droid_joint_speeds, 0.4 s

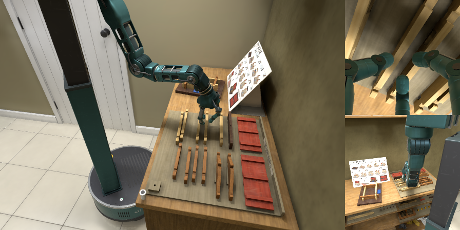R joints 50 16 85 12 -63 162, 389 -342 70, 0 0 -100, -83 56 0, 29, tips 0 -22 152, 20 12 152, -20 12 153. Torso joints 769. Base. Camera -66 -976 704, 32 72 -62, 91 -41 0

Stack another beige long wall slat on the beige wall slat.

[-0.02, 0.01, -0.23, 0.01, 0.22, -0.03, 0.80, 0.000, 0.000, 0.000, 0.000, 0.000, 0.000, 0.000, 0.000, 0.000, 0.000, 0.000, 0.000, 0.000]
